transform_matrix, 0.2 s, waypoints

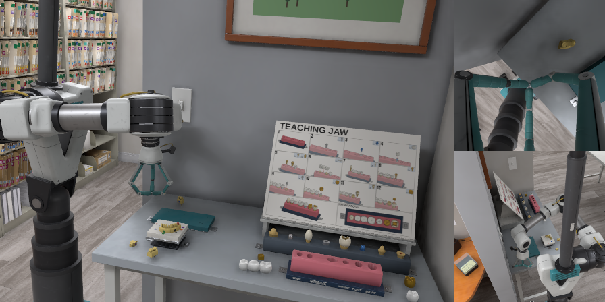R 266 175 9, 0 7 -100, 41 -91 -6, 6, tips 0 -9 166, 8 5 167, -9 5 167. Camera 881 -980 579, -28 92 -28, 95 31 6
matrix: 0.910 0.415 -0.003 0.266 0.414 -0.908 0.068 0.175 0.026 -0.063 -0.998 0.009; gripper: 0.006; thumb: 0.000 -0.009 0.166; index: 0.008 0.005 0.167; middle: -0.009 0.005 0.167

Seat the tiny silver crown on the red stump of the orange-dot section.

matrix: 0.986 0.165 0.002 0.285 0.164 -0.985 0.052 0.154 0.010 -0.051 -0.999 0.038; gripper: 0.000; thumb: 0.000 -0.005 0.164; index: 0.002 0.001 0.163; middle: -0.003 0.002 0.163
